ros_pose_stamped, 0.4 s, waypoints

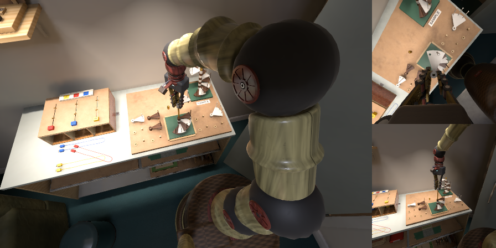R 523 126 242, 1 0 -100, -74 -67 -1, 17. Camera 43 181 876, 49 -10 -86, -19 -98 0
pose: {position: {x: 0.5229, y: 0.1258, z: 0.2423}, orientation: {x: -0.914, y: 0.406, z: -0.004, w: 0.003}}
gripper: {position: 0.0170}

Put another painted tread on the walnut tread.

pose: {position: {x: 0.5228, y: 0.1253, z: 0.2340}, orientation: {x: -0.914, y: 0.406, z: -0.004, w: 0.004}}
gripper: {position: 0.0002}
